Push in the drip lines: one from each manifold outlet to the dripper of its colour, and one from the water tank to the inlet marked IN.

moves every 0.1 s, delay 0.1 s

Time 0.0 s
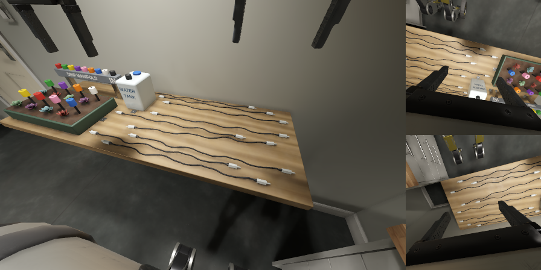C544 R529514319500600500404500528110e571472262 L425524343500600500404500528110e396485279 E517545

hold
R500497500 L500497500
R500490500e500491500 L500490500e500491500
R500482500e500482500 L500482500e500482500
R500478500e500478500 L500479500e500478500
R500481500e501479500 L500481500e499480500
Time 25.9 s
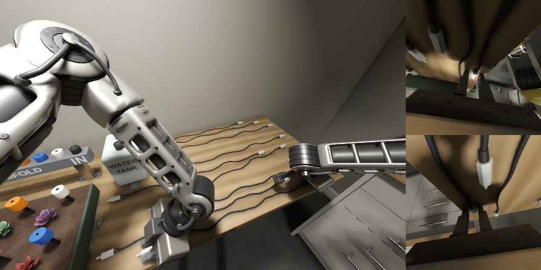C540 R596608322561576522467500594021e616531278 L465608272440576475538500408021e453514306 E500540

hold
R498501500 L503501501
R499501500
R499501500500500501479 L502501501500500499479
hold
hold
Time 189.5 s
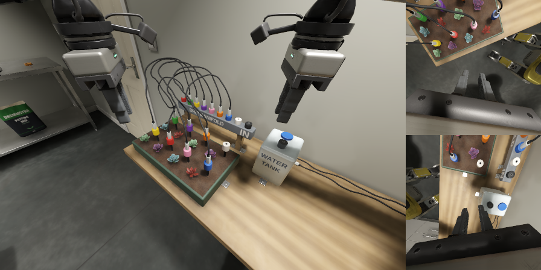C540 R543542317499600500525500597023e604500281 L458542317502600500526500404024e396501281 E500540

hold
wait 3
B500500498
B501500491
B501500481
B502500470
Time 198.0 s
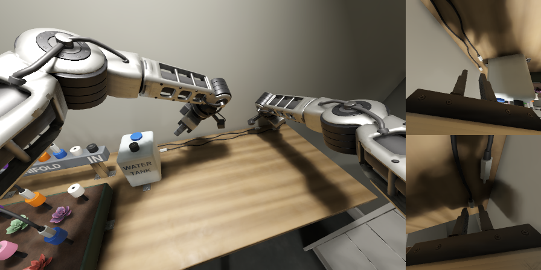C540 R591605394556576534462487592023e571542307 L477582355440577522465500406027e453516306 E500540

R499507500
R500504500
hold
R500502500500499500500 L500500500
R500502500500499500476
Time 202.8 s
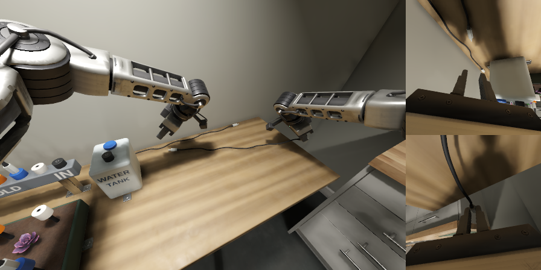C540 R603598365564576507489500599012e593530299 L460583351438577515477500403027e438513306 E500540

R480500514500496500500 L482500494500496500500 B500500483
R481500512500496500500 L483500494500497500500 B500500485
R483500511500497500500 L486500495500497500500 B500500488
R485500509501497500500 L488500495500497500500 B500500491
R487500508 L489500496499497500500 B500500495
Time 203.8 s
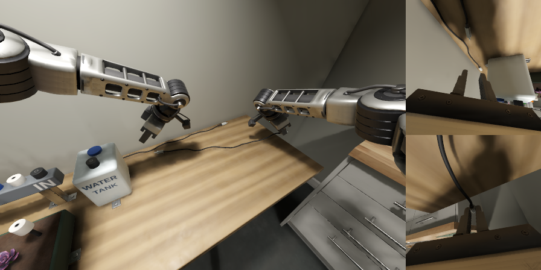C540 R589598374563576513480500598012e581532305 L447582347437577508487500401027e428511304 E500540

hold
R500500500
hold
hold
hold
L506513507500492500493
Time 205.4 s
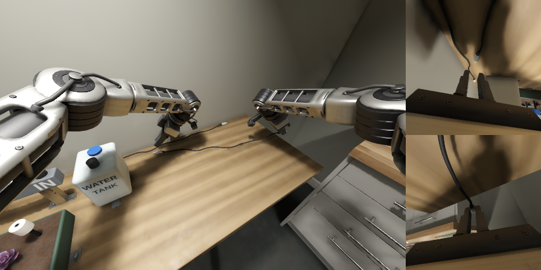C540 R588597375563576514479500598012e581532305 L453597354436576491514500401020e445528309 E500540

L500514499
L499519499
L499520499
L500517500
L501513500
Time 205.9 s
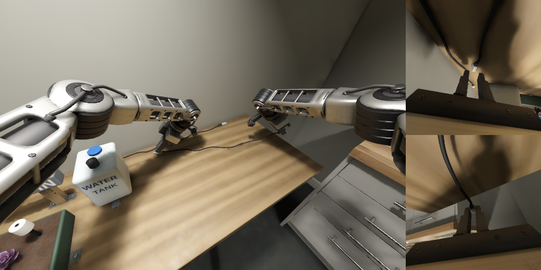C540 R588598375563576514479500598012e581532305 L453606354436576491514500401020e446534309 E500540

L500510500
L500507500
L500505500
hold
hold
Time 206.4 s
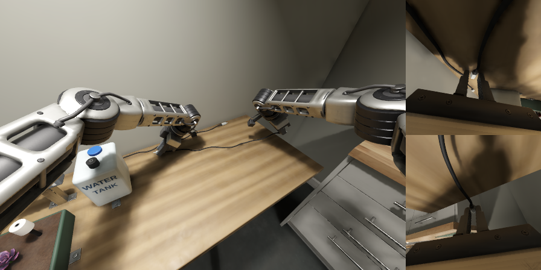C540 R588597375563576514479500598012e581532305 L453609354436576491514500401020e447536309 E500540

L500502500500500499480
hold
hold
L500502500500500500500
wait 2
L501498501
L502493501
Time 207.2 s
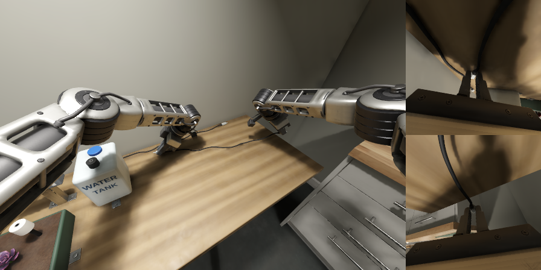C540 R588597375563576514479500598012e581532305 L453609354436576491514500401012e447536309 E500540

L504484501
R499499499500500501500 L505476500500500499500
R496495496500501503500 L505471498500500497500
R493490491500502506500 L504470495501499494500
R488482485500504511500 L502471490502498490500
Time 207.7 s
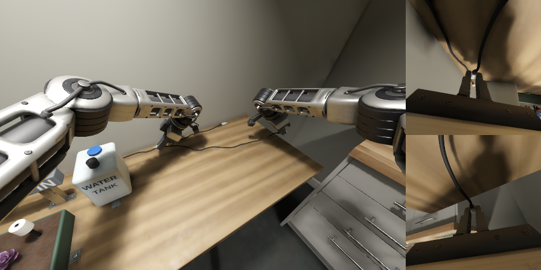C540 R587596373561578513480499598012e583530304 L456598354439579491514500401012e443527308 E500540

R483477480500505515500 L500472487503498486500
R480473477500505517500 L499472485503499483500
R479472476501506518500 L499472484503499482500
R478472475500506519500 L500473483503498482500
R477473473500506519500 L501473483503498483500
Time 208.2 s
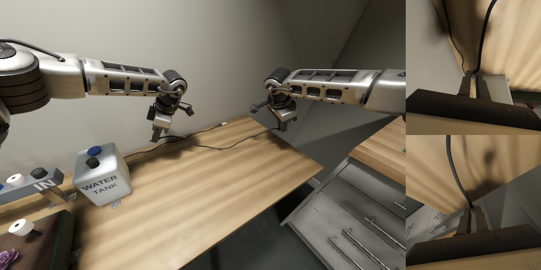C540 R578583362537592510490494599012e597522296 L456583346463593495517502401012e420514302 E500540

R475474472500506518500 L502474483503498483500e464486480
R474474471500506518500 L503474481503498482500
R474474470500506518500 L504474481503498482500
R473474470500506519500 L504474481503499483500
R473474470500506519500 L504474481503499483500
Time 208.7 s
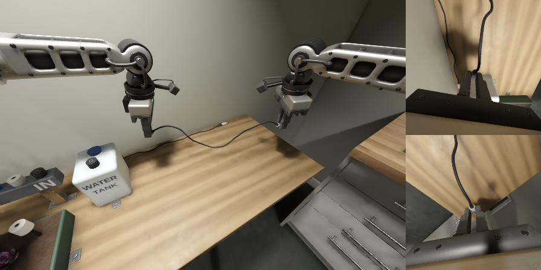C540 R564569347506599508503491600012e608519286 L457569336495600501521502402012e402510290 E500540

R474473470500506519500 L504473481504498482500
R473473470500506519500 L503473481504498482500
R473473471500506518500 L503472481503499482500
R474472471500506518500e513498481 L504472481503499483500
R474472471500505518500e512497481 L504472481503499483500
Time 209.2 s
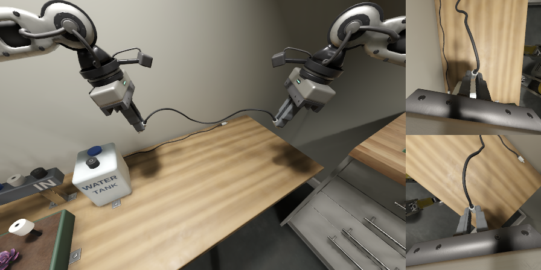C540 R550554331474596510517494598012e616518276 L459554326527596508524502403012e387512276 E500540

R476474473500505517500 L503474482503499484500
R479477476500505515500 L503477485503499485500
R485483483500503512500 L502484489502499489500
R491490490500501507500 L501490493501499494500
R496496496499501503500 L501496497
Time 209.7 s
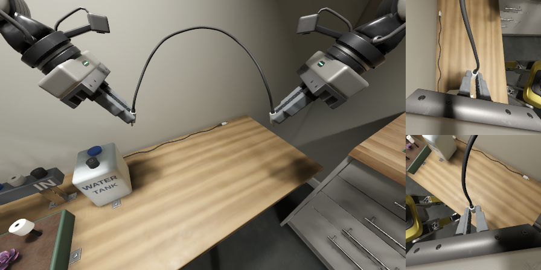C540 R539543319450586514525499597012e621519269 L461542318550586514526501403012e380516266 E500540

L500499500500500499500
hold
hold
hold
hold
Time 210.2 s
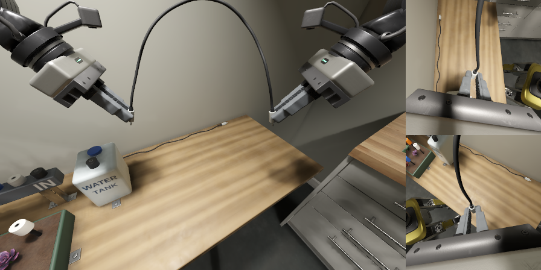C540 R539542318449585514526500597012e621519269 L461542318551585514526500404012e379516266 E500540

hold
hold
hold
B500500505
B500500514
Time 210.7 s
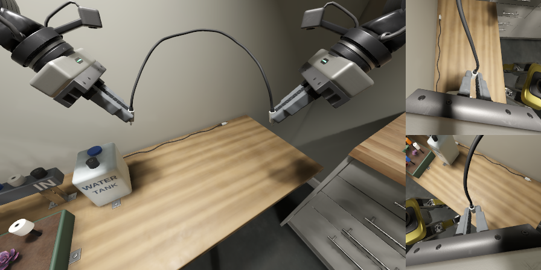C540 R539542318449585513526500597012e620519269 L461542318551585514526500404012e379516265 E500540

R499500500 L500500500 B500500526
B500500538
R499500500 L499500500 B500500549
R499500500 B500500558
R499500500501499500500 B500500565
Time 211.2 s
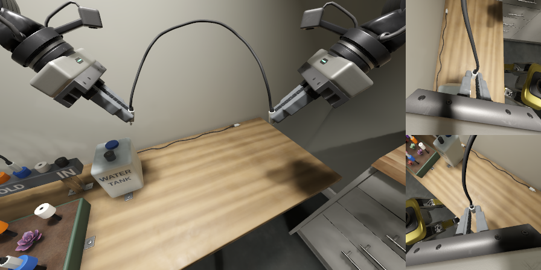C540 R539542318449585513526500597012e619519272 L461542318551585514526500404012e378516263 E500540

B500500571
B500500576
L499500499 B500500579
B500500579
B500500577
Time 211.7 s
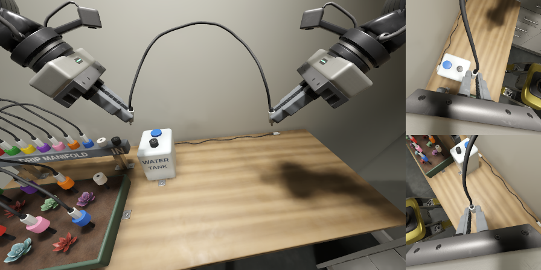C540 R538542318449585514525500597012e619519272 L461542317551585514526500404012e378516262 E500540

B500500574
B500500569
B500500562
L501500500 B500500553
B500500543
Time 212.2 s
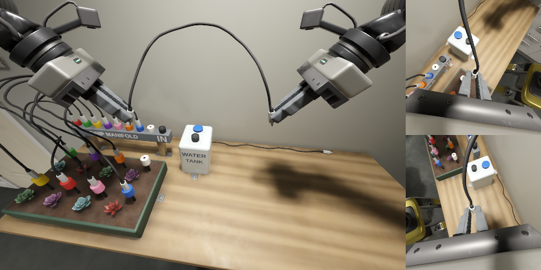C540 R538542318449585514525500597012e620519271 L461542317551585514526500404012e379516263 E500540

B500500533
B500500521
R501500500 L501500501 B500500509
hold
hold
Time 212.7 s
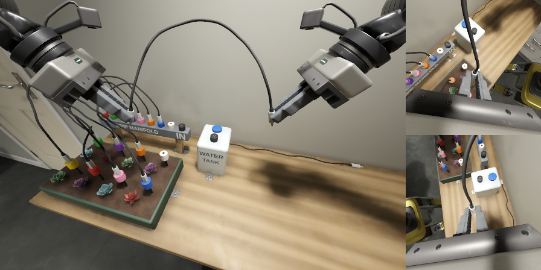C540 R539542318449585514525499597012e621519269 L461542318551585514526500404012e380516266 E500540

hold
R500500500500501500500
hold
hold
hold
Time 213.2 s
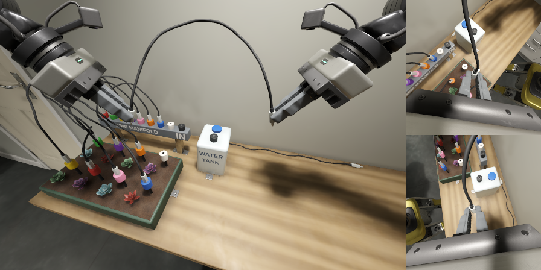C540 R539542318449585514526499597012e621519269 L461542318551585514526500404012e379516266 E500540

hold
R498501501 L501501500500498500500
R495501503500500501500 L502502501501495500500
R490503507500500502500 L503504501502490499500
R486504509501500502500 L505505501503486499500
R483504511501500503500 L505506502503483499500
R482504512501500503500 L506507502503482498500
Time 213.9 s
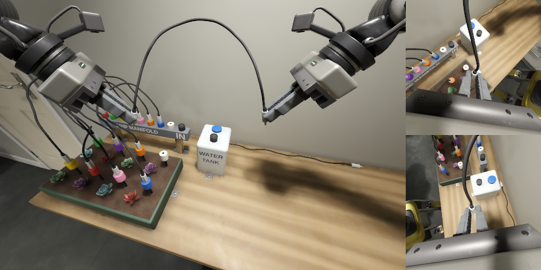C540 R535543321447584514526500597012e619519272 L462543318549584523539502408012e379516265 E500540

R481505512501500503500 L506508502504481498500
R481505512501500503500 L505507502504481499500
R481505512501500504500 L505507502503481499500
R482505512501500504500 L506507502503480499500
R481505512501500503500 L506507502504480498500e508489509
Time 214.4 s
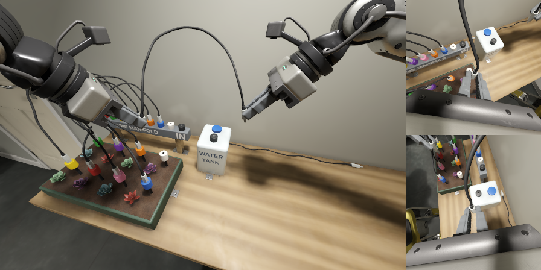C540 R524546328442580516526500597012e613520280 L465548319538580546571507430012e380514266 E500540

R481504512501500503500 L505507501504481498500
R481505512501500503500 L504508501503481498500
R482505512501500503500 L504508501503480499500
R482504513501501503500 L505507501503480499500
R481504512501501503500 L505507500503480499500
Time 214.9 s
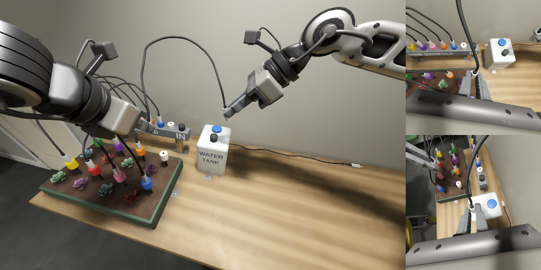C540 R514549334438577517526500597012e607521287 L468552320520576562591509460012e387508274 E500540

R481505512501500503500e488500511 L504507500503481498500
R481505512501500504500 L504507500503481498500e528485522
R481504512501500504500 L504508500503480499500
R482505512501500503500 L504507500504480499500
R482505513501500503500 L504507500504481498500
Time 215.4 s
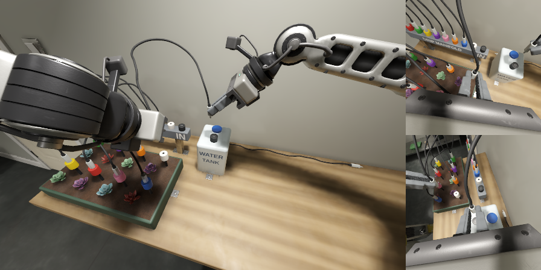C540 R503551341433572518526500597012e600522294 L470556320498572570600508495012e403502287 E500540

R481504513501500503500 L504508499503481498500
R480505512501500503500 L504509498503480499500
R480508512501500503500 L505511498503480499500e540491515
R479512514501500503500 L506515498503481499500e543485509
R477515515501500504500 L506518498504481499500e545485507
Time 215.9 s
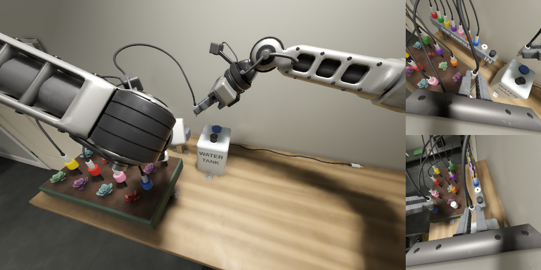C540 R493555347430569519526500597012e591525300 L473561320474567569595505531012e423497296 E500540

R477516515502501503500 L506520498504482498500e541495508
R479517514501501503500 L506519498503484498500e535501507
R484513510 L504515498501489499500e526501504
R491508506501500501500 L502510498501493499500e517499501
R496503502 L501505499e508499500
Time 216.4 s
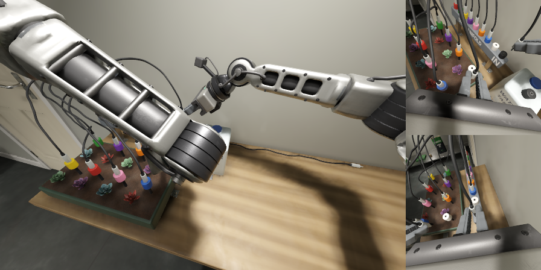C540 R483562354426565520526500597012e584530303 L475569319458564564584501555012e439496299 E500540

L501501500500499500500
hold
hold
hold
hold
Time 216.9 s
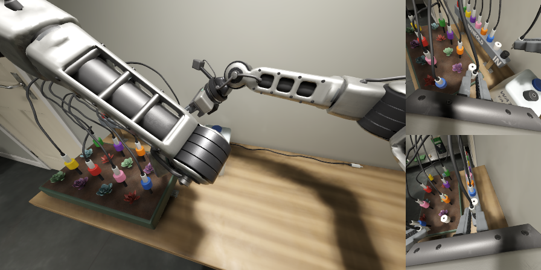C540 R482563354426565520526499597012e583530304 L476570319456564563582500557012e441496299 E500540

hold
R497501502 L497502503
R492504503 L494504506
R486507504499500500500 L490508511
R482509505 L488510515
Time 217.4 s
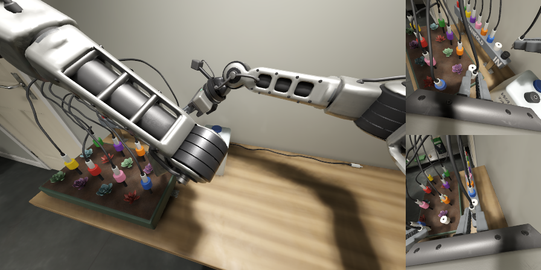C540 R480564355426565520526500597012e580531305 L474572320456564563582501557012e439497299 E500540

R481508505 L488508516
R484506505 L490506514501500499500
R489504503 L494503510
R493502502 L496502506500500500500
hold
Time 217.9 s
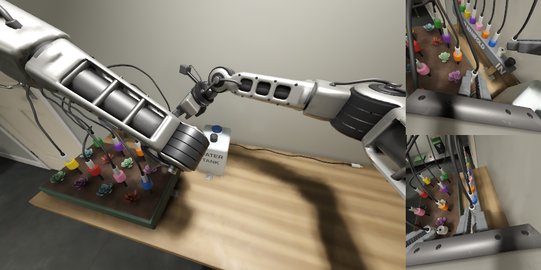C540 R472567357426565520526500597012e573533307 L469575327456564563582499557012e434499300 E500540

R499500500
R500502500 L500502500
R500504500 L500504500
R500508500 L500507500
R500510500 L500510500499500499500
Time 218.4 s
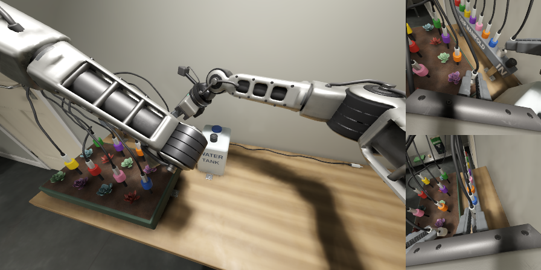C540 R471569358426565520526500596012e572534307 L469576328456564563582500557012e434500300 E500540

R501510500500499499500 L499511499
R500511500 L499511500
R500510500 L499511500
L499509500497500499500
R500508500498500498500
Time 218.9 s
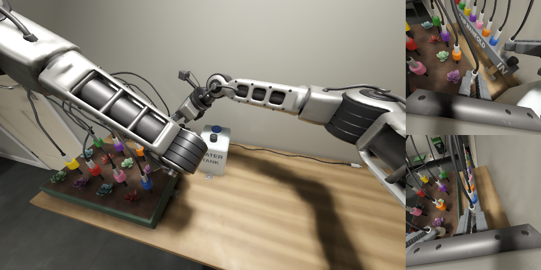C540 R471571358426564520526499597012e572535308 L469578328456563564582499558012e434501302 E500540

hold
hold
hold
R501514500498500497500 L500513499
R502520500498500496500 L500517499496500498500
R502525500498500495500 L500521499495501498500
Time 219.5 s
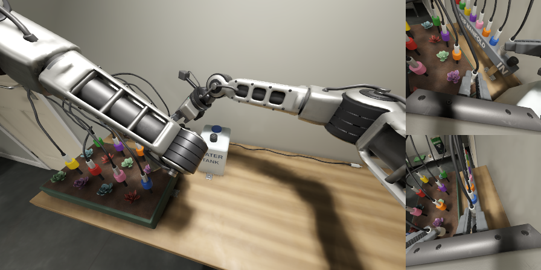C540 R471571358426564520526499597012e572535308 L469578328456563564582498558012e435502302 E500540

R503528500497500494500 L500523498493501497500
R503527500 L500523498
hold
hold
R503522500497499495500 L500516499494501498500
